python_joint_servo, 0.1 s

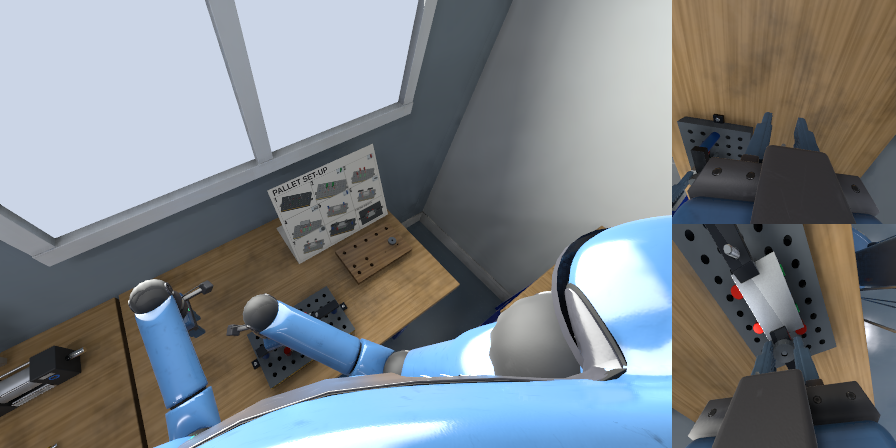R joints -53 4 100 0 -104 139, 309 85 104, 0 0 -100, -100 -7 0, 29. L joints 15 -3 111 0 -108 92, 398 303 120, -1 0 -100, 95 30 -1, 34. Torso joints 845. Base. Camera 100 -18 901, 55 -16 -82, -27 -96 0
right.servo_j([-0.920, 0.064, 1.743, -0.001, -1.809, 2.425])
right.gripper.move(0.029)
left.servo_j([0.266, -0.057, 1.929, -0.002, -1.880, 1.609])
left.gripper.move(0.034)
torso.move(0.845)
base.move(0.000, 0.000, 0.000)

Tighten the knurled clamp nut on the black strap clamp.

right.servo_j([-0.920, 0.061, 1.748, 0.001, -1.812, 2.870])
right.gripper.move(0.043)
left.servo_j([0.264, -0.058, 1.931, -0.002, -1.880, 1.610])
